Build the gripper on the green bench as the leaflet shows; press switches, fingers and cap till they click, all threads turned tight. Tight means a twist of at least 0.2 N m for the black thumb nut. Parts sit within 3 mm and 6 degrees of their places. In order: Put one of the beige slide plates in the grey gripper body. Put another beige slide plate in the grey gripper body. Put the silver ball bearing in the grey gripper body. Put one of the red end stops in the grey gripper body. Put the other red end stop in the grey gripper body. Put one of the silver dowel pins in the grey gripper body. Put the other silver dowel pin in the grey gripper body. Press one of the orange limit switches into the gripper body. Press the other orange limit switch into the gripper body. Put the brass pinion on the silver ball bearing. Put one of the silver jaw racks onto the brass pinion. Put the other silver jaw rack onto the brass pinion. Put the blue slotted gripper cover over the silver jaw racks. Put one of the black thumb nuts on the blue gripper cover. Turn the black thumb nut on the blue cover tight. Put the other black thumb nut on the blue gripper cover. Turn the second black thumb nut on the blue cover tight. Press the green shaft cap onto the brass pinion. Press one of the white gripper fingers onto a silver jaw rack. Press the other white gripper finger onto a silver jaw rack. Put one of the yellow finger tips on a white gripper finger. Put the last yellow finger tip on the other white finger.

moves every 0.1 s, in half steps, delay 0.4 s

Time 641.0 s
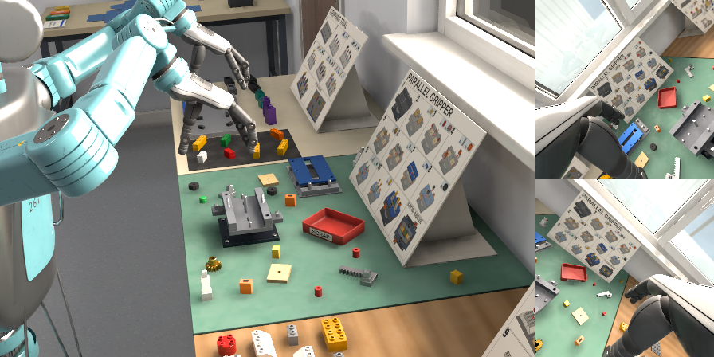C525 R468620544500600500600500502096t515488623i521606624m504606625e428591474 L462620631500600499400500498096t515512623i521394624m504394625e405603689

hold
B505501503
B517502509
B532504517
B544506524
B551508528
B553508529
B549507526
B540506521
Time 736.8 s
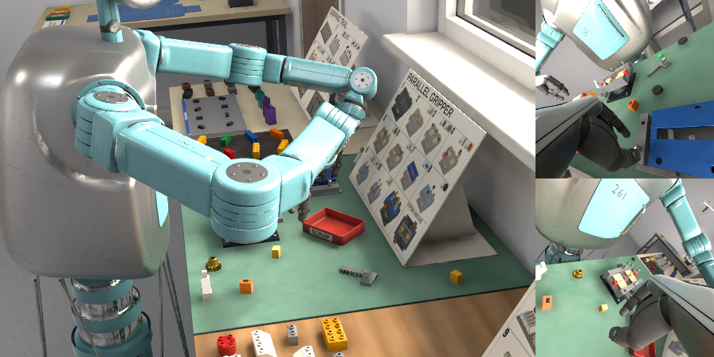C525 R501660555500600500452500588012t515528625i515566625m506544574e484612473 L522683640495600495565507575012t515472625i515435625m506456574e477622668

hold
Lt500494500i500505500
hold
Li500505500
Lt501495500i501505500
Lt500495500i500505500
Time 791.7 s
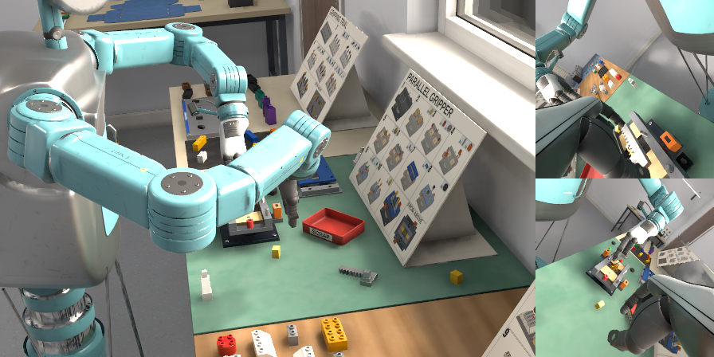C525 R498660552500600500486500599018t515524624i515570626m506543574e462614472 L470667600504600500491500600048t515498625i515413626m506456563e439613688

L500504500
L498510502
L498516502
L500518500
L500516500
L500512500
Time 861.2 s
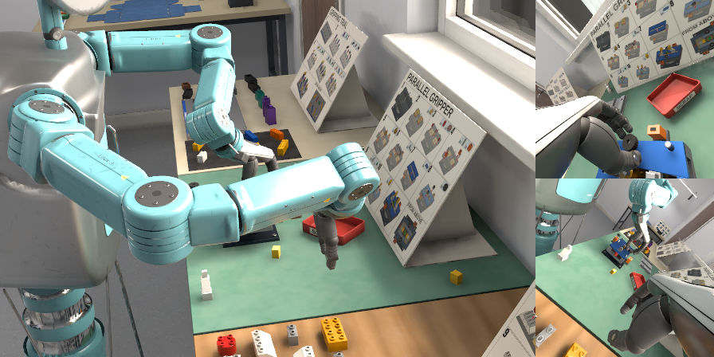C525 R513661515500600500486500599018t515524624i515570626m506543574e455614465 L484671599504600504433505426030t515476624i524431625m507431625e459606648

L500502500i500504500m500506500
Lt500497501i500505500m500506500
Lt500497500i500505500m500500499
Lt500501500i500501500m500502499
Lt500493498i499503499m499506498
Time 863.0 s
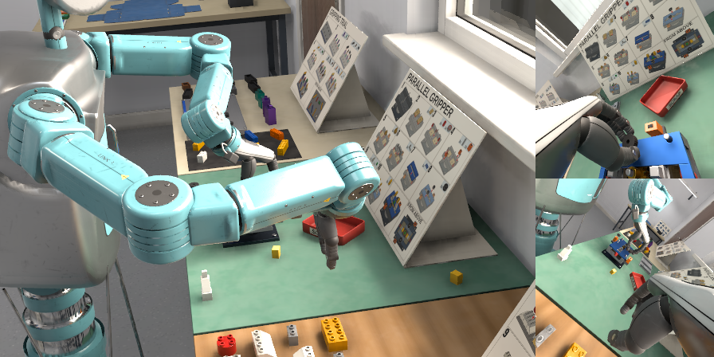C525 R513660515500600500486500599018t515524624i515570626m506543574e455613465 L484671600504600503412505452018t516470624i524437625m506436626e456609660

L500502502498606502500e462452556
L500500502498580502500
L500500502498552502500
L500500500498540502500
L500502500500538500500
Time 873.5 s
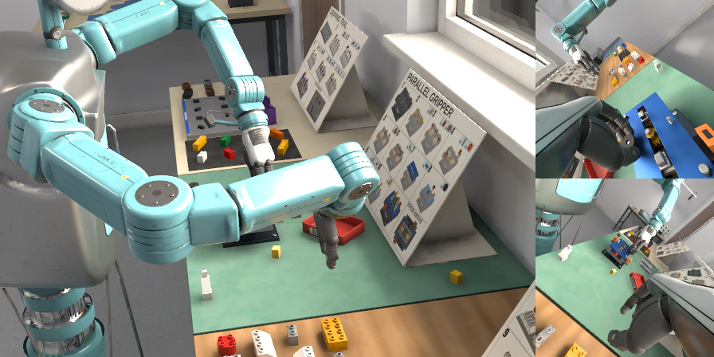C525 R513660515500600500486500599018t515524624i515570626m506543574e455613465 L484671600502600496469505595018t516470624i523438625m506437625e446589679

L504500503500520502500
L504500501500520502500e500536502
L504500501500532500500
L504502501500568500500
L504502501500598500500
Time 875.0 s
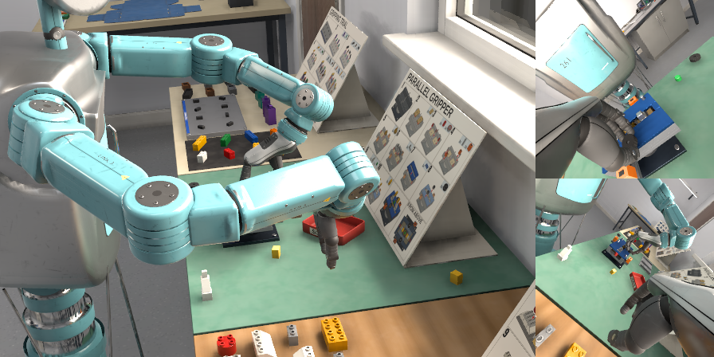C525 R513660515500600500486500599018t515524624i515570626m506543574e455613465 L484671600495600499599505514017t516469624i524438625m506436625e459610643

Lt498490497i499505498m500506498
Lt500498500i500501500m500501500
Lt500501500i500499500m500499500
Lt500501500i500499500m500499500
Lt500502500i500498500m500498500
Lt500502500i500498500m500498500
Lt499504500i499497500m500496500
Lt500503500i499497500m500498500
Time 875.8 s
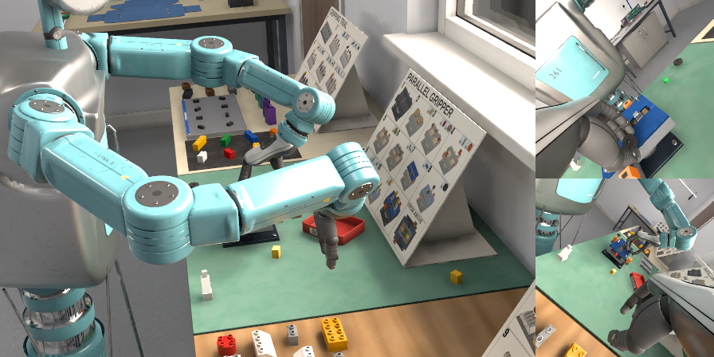C525 R513660515500600500486500599018t515524624i515570626m506543574e455613465 L484671600495600499599505509021t516471624i525435626m506434625e459610641

hold
Lt500501500i500498500
L500498500500488500500e501492510
L500496502500460500500
L499494504500430500500
L499494504500406500500e478496604
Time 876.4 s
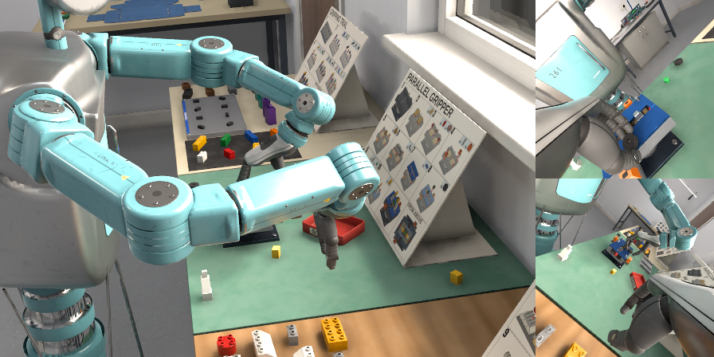C525 R513660515500600500486500599018t515524624i515570626m506543574e455613465 L484671600495600500599505509028t516475624i524431626m506431625e459610641

L498496502498392500500
L498498502498388500500m500499500e458488620
L498498502498388500500
L498498502498390500500e451468592
L498498500498400500500
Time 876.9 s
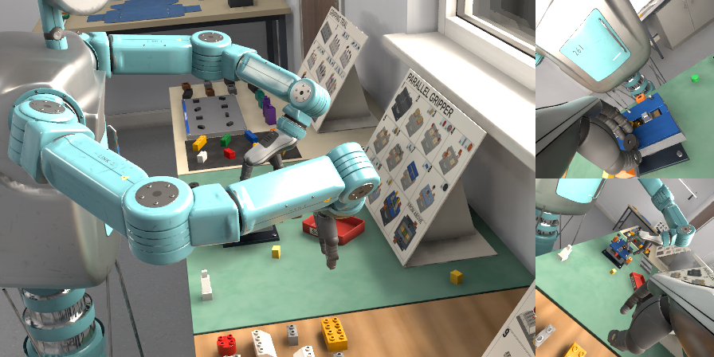C525 R513660515500600500486500599018t515524624i515570626m506543574e455613465 L484670600496600498579504561029t516475624i524430626m506431625e456609661

L498498500498428500500
L498498498498454500500e488452515
L498500500498464500500
L498500500498466500500e499444492
L498500500500466500500
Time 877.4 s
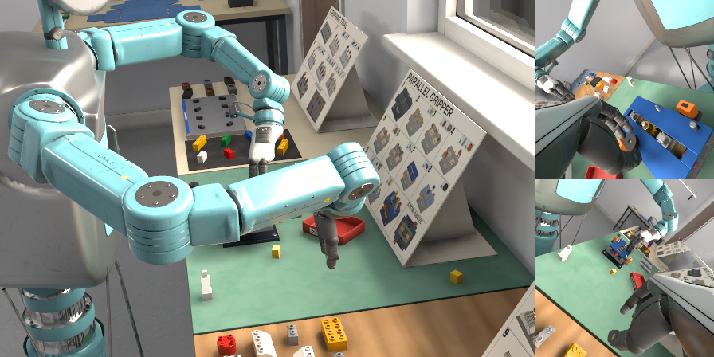C525 R513660515500600500486500599018t515524624i515570626m506543574e455613465 L484670600500600496495504600030t516475624i524430626m506430625e446600681

L500500500500466500500e506432469
L498500500500466500500e503456478
L496500499500468502500
L498500500500466500500
L502500500500464498500
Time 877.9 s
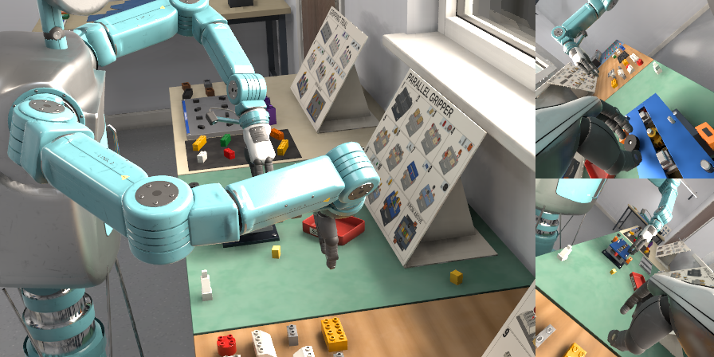C525 R513660515500600500486500599018t515524624i515570626m506543574e455613465 L484670600502600496462505592030t516475624i524430626m506430625e446584678

L502498500500466498500
L502498498500466500500
L500500498500458500500e504530501
L498502500500432500500
L500500498500404500500e532544458
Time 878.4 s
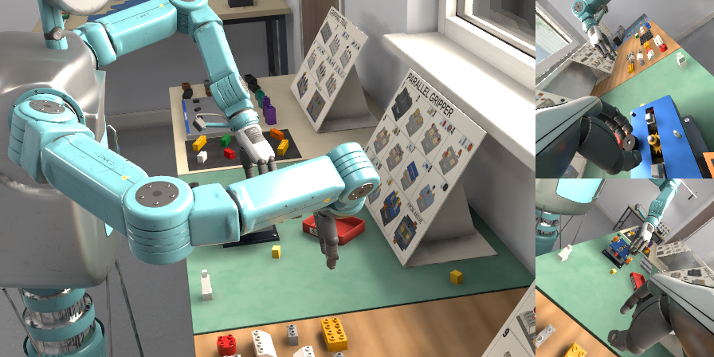C525 R513660515500600500486500599018t515524624i515570626m506543574e455614465 L484670600503600497436505576030t516475624i524430626m506430625e444592682

L501498496500390498500
L501498496500388498500e549536406
L501502496500388498500
L500504498502390500500e536538396
L498508498502402500500e529512405
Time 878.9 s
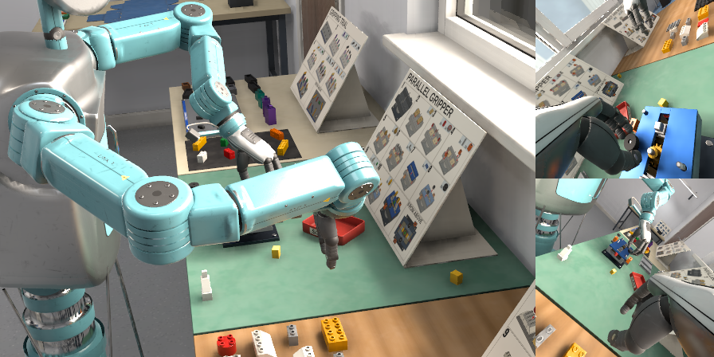C525 R513660515500600500486500599018t515524624i515570626m506543574e455614465 L484670600504600499403504524030t516475624i524430626m506430625e450602674

L498508498502422500500e521484420
L498506498502456500500e510480453
hold
hold
L500500500
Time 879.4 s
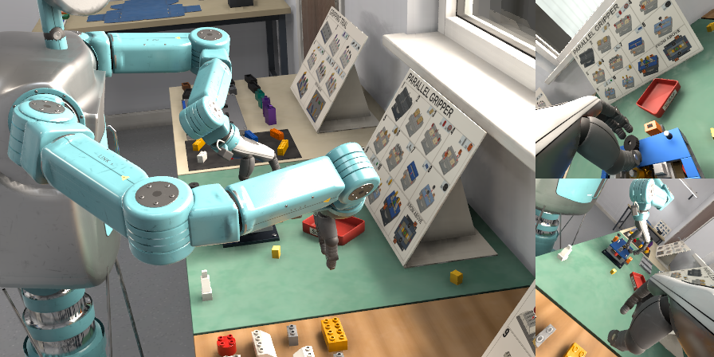C525 R513660515500600500486500599018t515524624i515570626m506543574e455614465 L484671600504600503424505435030t516475624i524430626m506430625e459607650

Lt499498501i500504500m500504500
Lt499496501i500506500m500505500
Lt499496500i500506500m500505500
Lt500494500i500506500m500505500
L500500500t500494500i500501500m500501500
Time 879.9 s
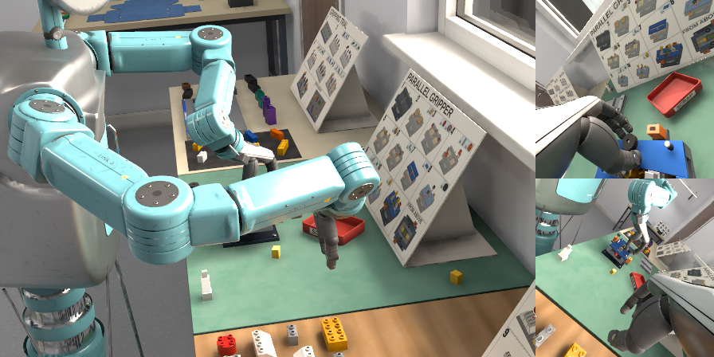C525 R513660515500600500486500599018t515524624i515570626m506543574e455613465 L484671599504600504433505426029t516475624i524431626m506431625e459606648

Lt500499499i500503499m500501499
Lt501493497i499506498m500504498
Lt501486495i498510497m500509497
Lt502481494i498512496m500511496
Lm500509496e497524506
Le493548509
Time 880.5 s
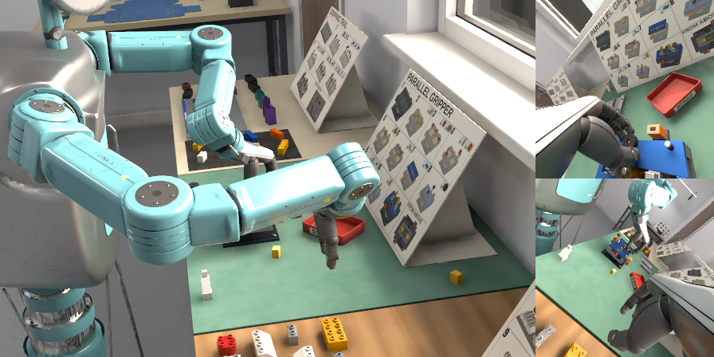C525 R513660515500600500486500599018t515524624i515570626m506543574e455613465 L484671600504600504433505426019t515470624i524436626m506436625e459606648

Le491554509
L500500500500504500500
L500498500500532500500e499484524
L500498500500564500500
L498500502500588500500e484458573
L498500502500604500500
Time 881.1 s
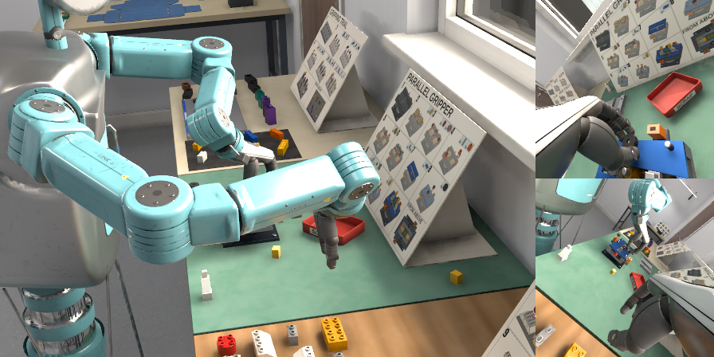C525 R513660515500600500486500599018t515524624i515570626m506543574e455613465 L484672600503600504433505426017t515469624i525437625m506437625e458615650

L500500502500610500500
L500500502500612502500
L500500502500612502500
L498500502498608502500e460454561
L500500502498582500500
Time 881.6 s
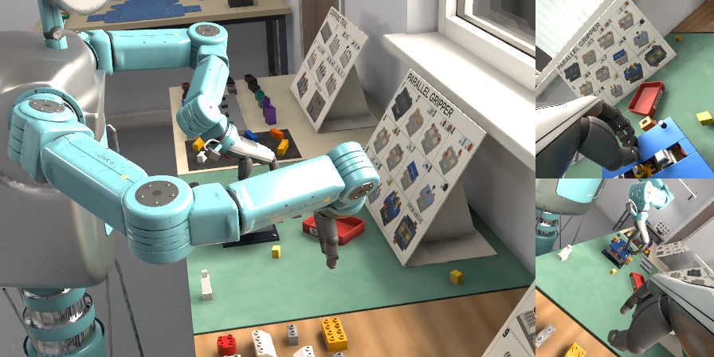C525 R513660515500600500486500599018t515524624i515570626m506543574e455613465 L484672600505600501401505488017t515469624i524438625m506437625e452605670

L500500502498554500500
L500500502498540502500
L500502500500536502500
L498502500500536502500
L500500502500536502500e513442461
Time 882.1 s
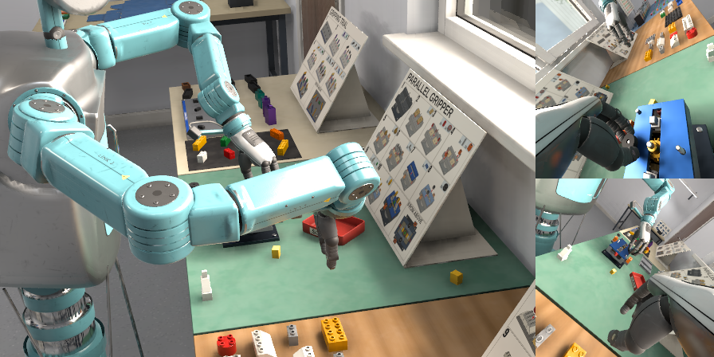C525 R513660515500600500486500599018t515524624i515570626m506543574e455613465 L484672600504600497429505570017t515469624i524438625m506437625e444595683

L502500502500532500500
L502500500500530498500
L502500500500530500500
L500500500500530500500
L500500500500530500500e496560516
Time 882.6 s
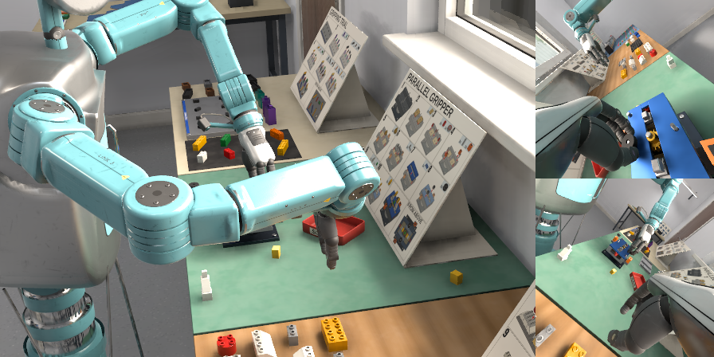C525 R513661515500600500486500599018t515524624i515570626m506543574e455614465 L484672600502600495456505590017t515469624i524438625m506436625e446584677

L500500500500530500500
L500500500500530500500e500550502
L502502500502548498500
L502502500502580500500
L502502500500604500500
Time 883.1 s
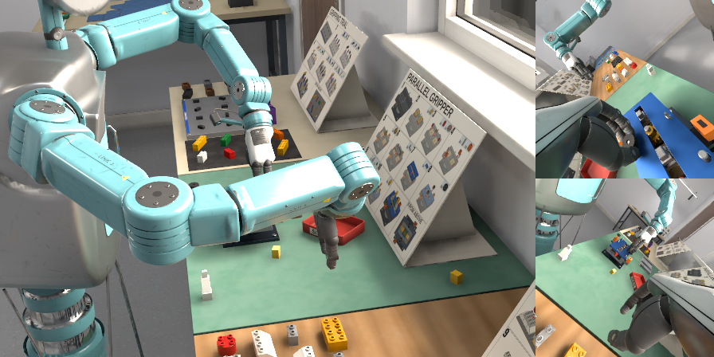C525 R513660515500600500486500599018t515524624i515570626m506543574e455614465 L484672600501600495482505598017t515469624i525438625m506437625e445599682

L502500500498612500500
L502500498500612500500
L502502498502612500500e543500377
L502500498502604500500e532486381
L502500498502592498500
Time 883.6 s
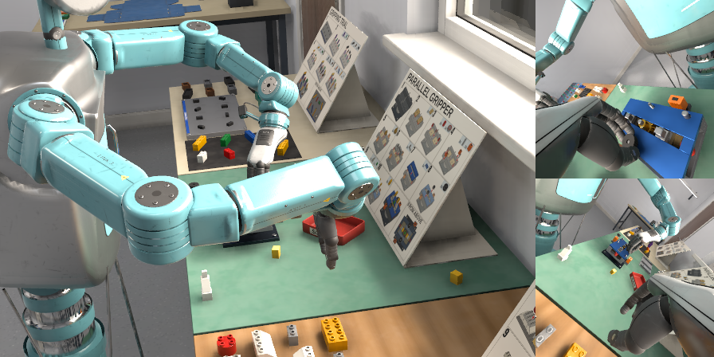C525 R513660515500600500486500599018t515524624i515570626m506543574e455613465 L484672600498600495546505588017t515469624i525438625m506437625e452611668

L500500498502566498500
L500500498504532499500
hold
Lt501481494m500507498
hold
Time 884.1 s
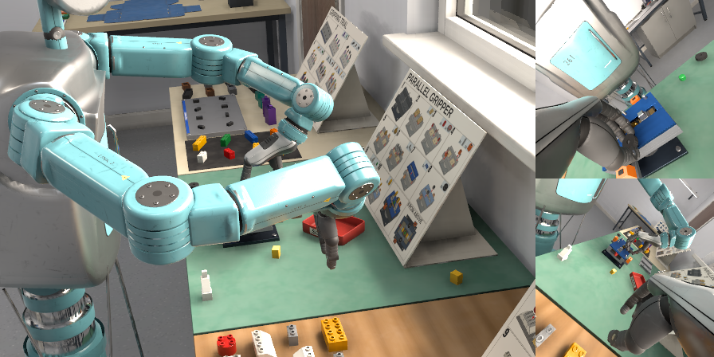C525 R513660515500600500486500599018t515524624i515570626m506543574e455613465 L484672600494600498598506517017t516470624i525438625m506437625e459611642

Lt500490498i499505499m500504499
Lt500501500i500501500m500500499
Li500499500m500499500
Lt500501500i500498500m500498500
Lt500501500i500498500m500498500
L502500500500500500500t500502500i500497500m500497500
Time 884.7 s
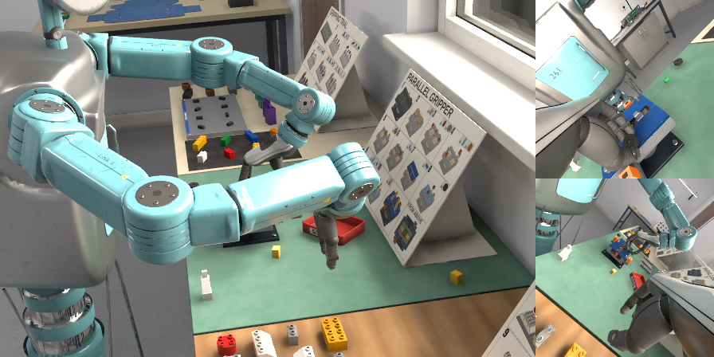C525 R513660515500600500486500599018t515524624i515570626m506543574e455613465 L484672600494600500599506509019t516471625i525437626m506437625e459611641

Lt500504500i500497500m500496500
Lm500498500
Li499497500m500499500
Lt499501500m500499500
L500498502500482500500e500494518
L500496502500452500500
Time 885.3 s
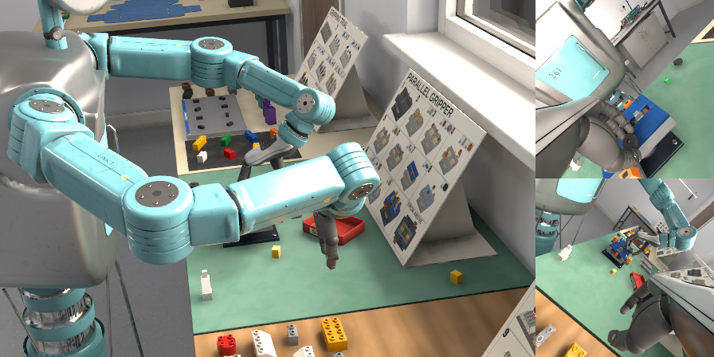C525 R513660515500600500486500599018t515524624i515570626m506543574e455613465 L484672600495600500599505509028t516475625i525433626m506432625e459611641

L500494502500422500500
L498496502498402500500e477496610
L497496504498392498500
L497496504500388500500
L498498502498388500500e452482605
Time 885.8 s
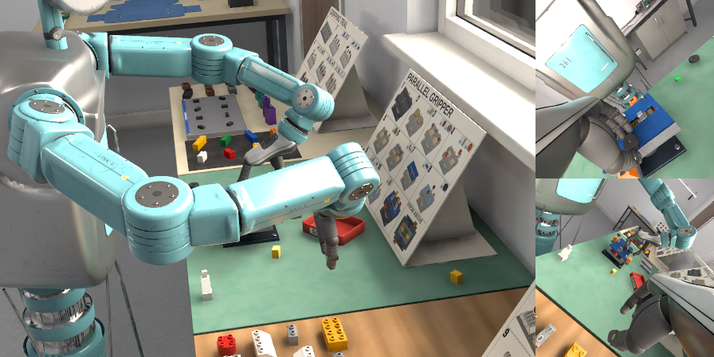C525 R513660515500600500486500599018t515524624i515570626m506543574e455613465 L484671600495600499592505540030t515476625i524430626m506431625e458610650

L498500500498390500500
L498498500498406500500e464450560
L498498500496434499500e480444530
L498498500498454498500
L498500500498462500500
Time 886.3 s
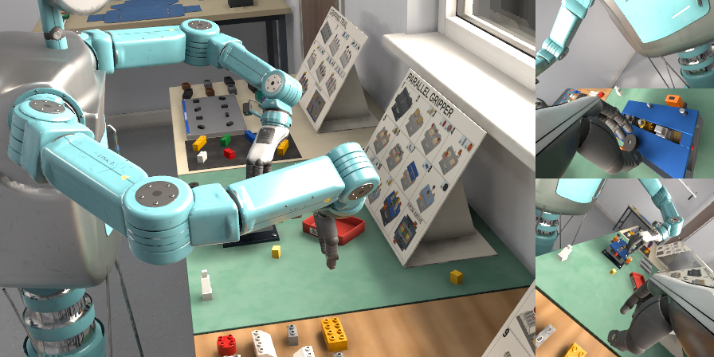C525 R513660515500600500486500599018t515524624i515570626m506543574e455613465 L484671600499600497515503599030t515476625i524430626m506431625e448605678

L498500498498464500500
L500500500500462500500
L498500500500462500500e502452482
L496500499500462502500
L498500500500462502500e490546527
